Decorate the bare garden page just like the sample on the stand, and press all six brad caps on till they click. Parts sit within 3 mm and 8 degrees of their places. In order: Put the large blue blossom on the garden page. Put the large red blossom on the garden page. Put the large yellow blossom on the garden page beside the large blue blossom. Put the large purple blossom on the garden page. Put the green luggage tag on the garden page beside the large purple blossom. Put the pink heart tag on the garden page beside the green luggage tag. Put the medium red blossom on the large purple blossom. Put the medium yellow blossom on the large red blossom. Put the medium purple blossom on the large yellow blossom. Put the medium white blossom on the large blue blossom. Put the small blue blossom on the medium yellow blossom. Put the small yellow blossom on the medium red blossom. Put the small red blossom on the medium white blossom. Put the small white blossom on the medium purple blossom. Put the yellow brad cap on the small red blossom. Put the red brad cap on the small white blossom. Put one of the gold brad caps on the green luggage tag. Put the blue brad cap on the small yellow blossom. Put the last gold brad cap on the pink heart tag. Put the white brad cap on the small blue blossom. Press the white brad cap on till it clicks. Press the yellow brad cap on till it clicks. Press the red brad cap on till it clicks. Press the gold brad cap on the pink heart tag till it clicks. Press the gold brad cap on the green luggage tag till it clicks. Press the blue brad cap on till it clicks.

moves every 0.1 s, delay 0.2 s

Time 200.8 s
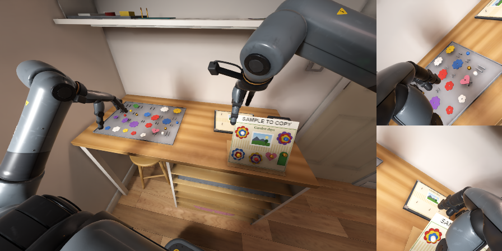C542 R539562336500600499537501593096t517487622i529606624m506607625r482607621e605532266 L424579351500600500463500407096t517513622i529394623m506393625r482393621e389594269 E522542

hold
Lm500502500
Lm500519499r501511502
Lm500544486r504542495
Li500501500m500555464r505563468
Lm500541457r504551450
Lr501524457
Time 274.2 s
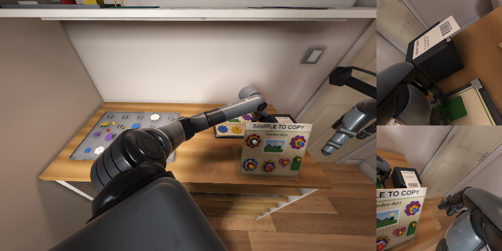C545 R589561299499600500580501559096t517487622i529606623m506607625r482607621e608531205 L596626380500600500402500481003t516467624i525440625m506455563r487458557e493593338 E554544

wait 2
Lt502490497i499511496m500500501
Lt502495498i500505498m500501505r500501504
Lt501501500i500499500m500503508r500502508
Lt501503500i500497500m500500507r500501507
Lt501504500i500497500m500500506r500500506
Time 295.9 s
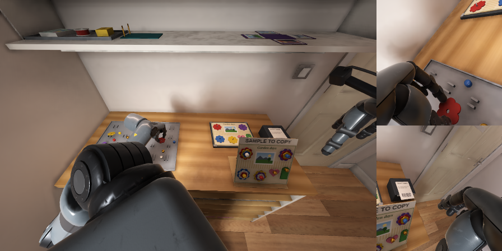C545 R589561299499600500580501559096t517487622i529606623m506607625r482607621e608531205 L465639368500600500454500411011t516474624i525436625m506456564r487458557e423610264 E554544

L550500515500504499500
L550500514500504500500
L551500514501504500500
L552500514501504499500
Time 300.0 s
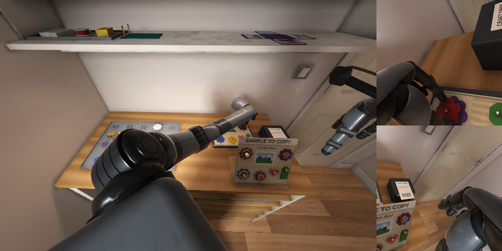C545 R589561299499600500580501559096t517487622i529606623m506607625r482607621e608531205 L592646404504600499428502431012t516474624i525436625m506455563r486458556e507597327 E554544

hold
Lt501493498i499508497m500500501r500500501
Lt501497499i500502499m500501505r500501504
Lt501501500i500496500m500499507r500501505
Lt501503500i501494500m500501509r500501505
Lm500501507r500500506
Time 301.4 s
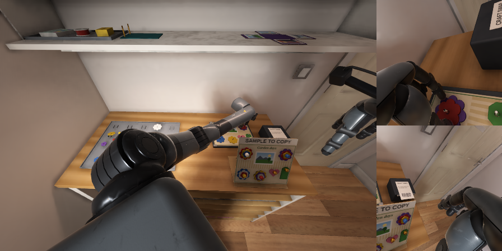C545 R589561299499600500580501559096t517487622i529606623m506607625r482607621e608531205 L592646404504600499428502431018t517478624i526430625m506456575r487460566e507597327 E554544

L461489498498493501500
L451494498498490502500
L447498497498489503500
L447499497498489502500
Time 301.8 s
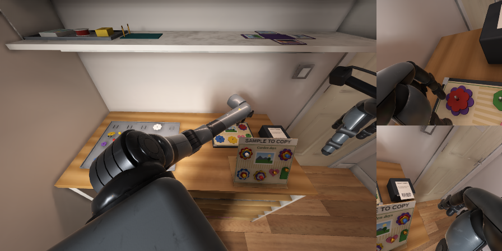C545 R589561299499600500580501559096t517487622i529606623m506607625r482607621e608531205 L582641403503600498432501427017t517477624i526430625m506456575r487460566e497604327 E554544

L447500497497489502500
L446500497497490503500
L446500497498490503500
L446501497498489503500
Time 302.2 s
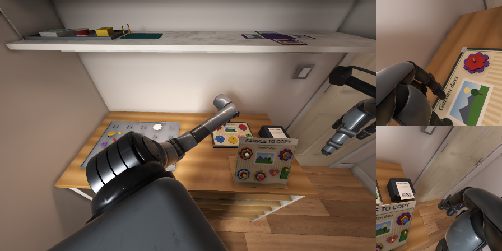C545 R589561299499600500580501559096t517487622i529606623m506607625r482607621e608531205 L559640402501600496445497416017t517477624i526430625m506456575r487460566e481612323 E554544

L446501496497489503500
L446500496497489503500
L445500497498489503500
L445500497498489503500
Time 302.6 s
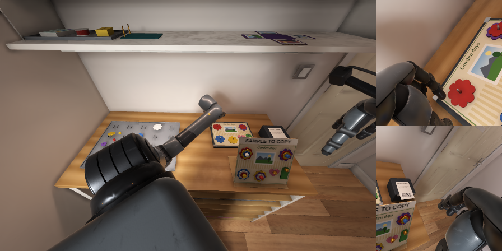C545 R589561299499600500580501559096t517487622i529606623m506607625r482607621e608531205 L536640400499600493459493409017t517477624i526430625m506456575r487460566e468617317 E554544

L446500496497489503500
L446500496497489502500
L446501496498489502500
L446501496498489503500
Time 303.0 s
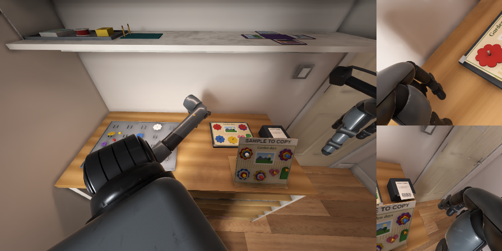C545 R589561299499600500580501559096t517487622i529606623m506607625r482607621e608531205 L512640398497599489475489404017t517477624i526430625m506456575r487460566e456618311 E554544

L447500496498490503500
L447500495498489503500
L448500495497489503500
L447500496497490502500
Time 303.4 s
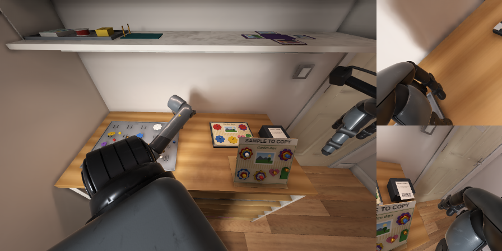C545 R589561299499600500580501559096t517487622i529606623m506607625r482607621e608531205 L489640396496599486491486401017t517477624i526430625m506456575r487460566e447619304 E554544

L446500496498490502500
L446500496498489503500
L447500496498489503500
L447500495498489503500
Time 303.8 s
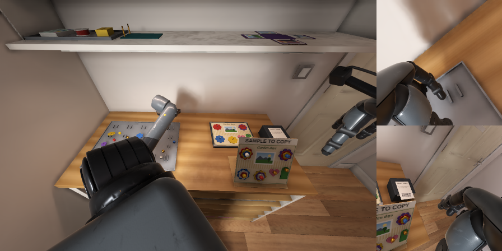C545 R589561299499600500580501559096t517487622i529606623m506607625r482607621e608531205 L465641394496598482507482402017t517477624i526430625m506456575r487460566e439618298 E554544

L448500495498489503500
L447500495498490502500
L447500496498490502500e485492495
L447500496498489503500
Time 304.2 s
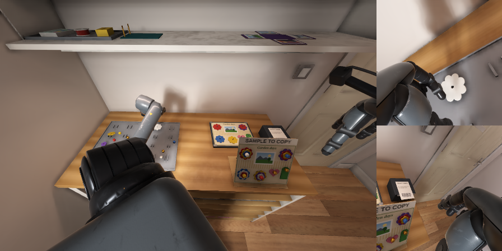C545 R589561299499600500580501559096t517487622i529606623m506607625r482607621e608531205 L442641393496597478525480405017t517477624i526430625m506456575r487460566e434616295 E554544

L447500495498489503500
L448500495499490503500
L448500495499490503500
L448500495498489502500
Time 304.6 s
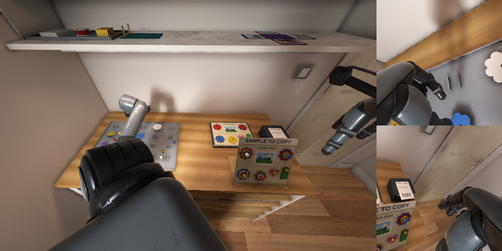C545 R589561299499600500580501559096t517487622i529606623m506607625r482607621e608531205 L419641391497597474540478411017t517477624i526430625m506456575r487460566e428612293 E554544

L447500495498489502500
L447500495498490503500
L449501496498490503500
L456503497499491502500
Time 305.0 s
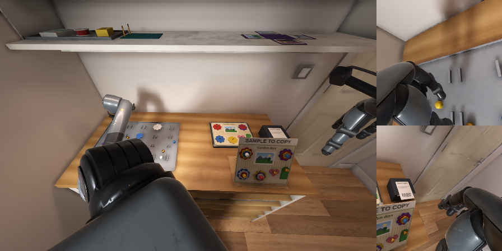C545 R589561299499600500580501559096t517487622i529606623m506607625r482607621e608531205 L395641389499596471555477420017t517477624i526430625m506456575r487460566e423608295 E554544

L465505497499493502500
L478505498500496502500
L491503499
hold
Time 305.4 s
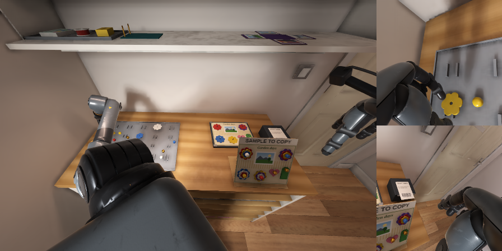C545 R589561299499600500580501559096t517487622i529606623m506607625r482607621e609531205 L376642387501595469565476428017t517477624i526430625m506456575r487460566e420603299 E554544

hold
hold
L503505504
L505510507500501500500
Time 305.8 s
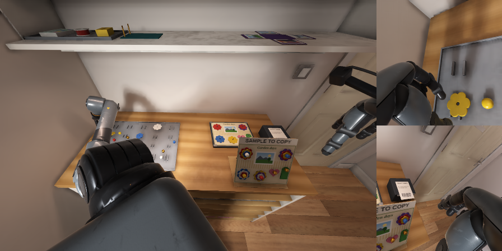C545 R589561299499600500580501559096t517487622i529606623m506607625r482607621e608531205 L373643387500595469567477429017t517477624i526430625m506456575r487460566e419603300 E554544

L504511506
L503510504500501501500
L502508501
L501505499
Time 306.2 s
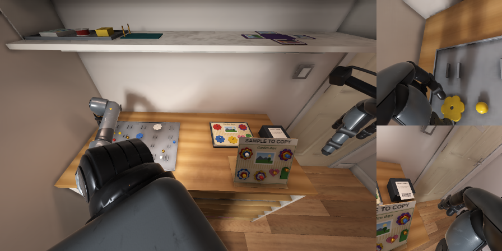C545 R589561299499600500580501559096t517487622i529606623m506607625r482607621e608531205 L375646389500595469566477428017t517477624i526430625m506456575r487460566e421603301 E554544

L500503498
hold
hold
Lt500495500i499505500
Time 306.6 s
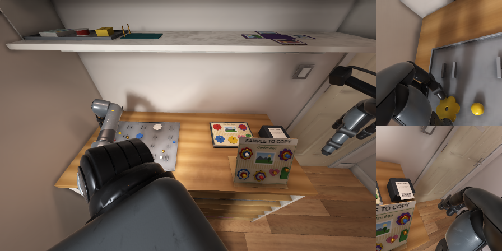C545 R589561299499600500580501559096t517487622i529606623m506607625r482607621e608531205 L375649390499595469566478428017t517477624i526430625m506456575r487460566e421604301 E554544

hold
Lt500501500i499506500
Lt500499500i500503499
Lt501496499i500506498m500500498r500500499
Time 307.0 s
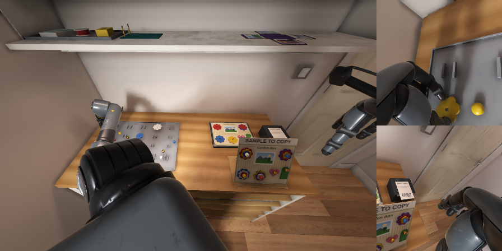C545 R589561299499600500580501559096t517487622i529606623m506607625r482607621e608531205 L375648390498595469566478428013t517474624i525433625m506456575r487460566e421604301 E554544

Lt501492498i500508497m500500497r500500497
L500499500m500500497
L500497501m500500497r500500497
L503491502m500500497r500500497
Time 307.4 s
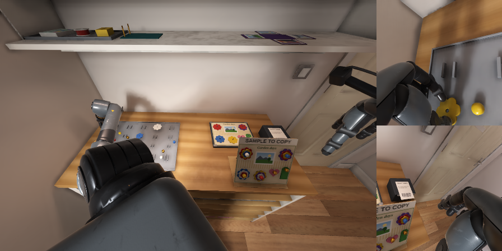C545 R589561299499600500580501559096t517487622i529606623m506607625r482607621e608531205 L375649389499595469566478428012t517473623i525434625m506456573r487460564e421604301 E554544

L507483502500501500500t501493499m500500497
L517480502501504499500m500500497r500500497
L531483503501507499500e500504491
L542489503502509498500m500500497r500499497
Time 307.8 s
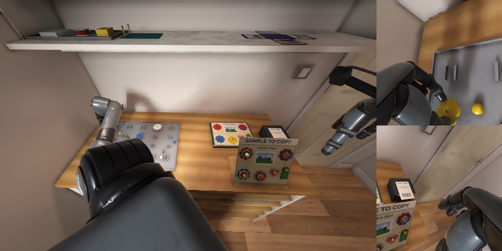C545 R589561299499600500580501559096t517487622i529606623m506607625r482607621e609531205 L377644390498595469565478427012t517474623i525434624m506456569r487460561e421603301 E554544

L549494504502511498500
L551498505502511498500m500500497r500499498
L552499505502511497500
L552500505502511497500
